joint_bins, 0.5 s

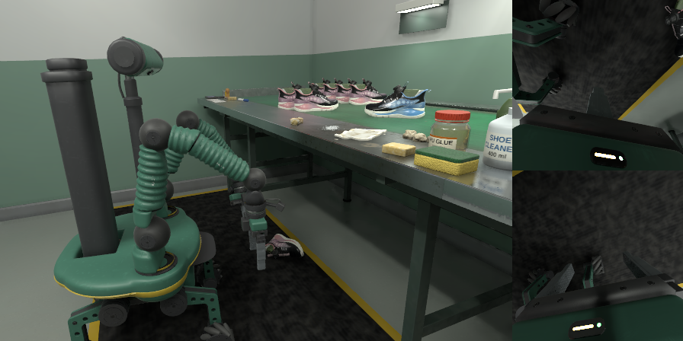R joints 10 3 3 123 0 54 -7, 381 -238 408, 0 0 -100, 0 -100 0, 110. L joints 4 20 -9 125 44 44 55, 423 157 325, 9 -43 -90, 98 22 -1, 0. Torso joints 11. Base. Camera 204 -1152 989, 19 94 -30, 98 -21 -4

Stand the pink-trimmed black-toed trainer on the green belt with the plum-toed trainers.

128 128 128 129 128 128 127 255 128 128 128 128 128 128 128 0 128 202 54 128
